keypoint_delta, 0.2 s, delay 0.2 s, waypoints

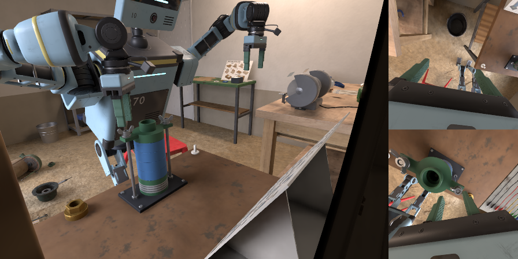R -190 169 560, 1 100 0, -1 0 -100, 44. L 256 73 979, 0 100 0, -68 0 -73, 110. Base. Camera 422, -1 34 94, 100 2 0

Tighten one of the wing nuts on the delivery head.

R504500491457501470543499526 L500500500
